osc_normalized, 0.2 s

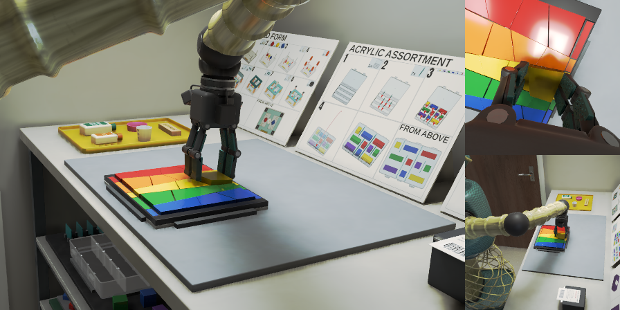R 689 -94 905, -7 2 -100, 97 -22 -8, 58. Base. Camera -28 -915 1236, 66 70 -27, 73 -68 3

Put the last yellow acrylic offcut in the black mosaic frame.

[0.001, 0.000, -0.023, 0.000, 0.000, 0.000, 0.12, 0.000, 0.000, 0.000]
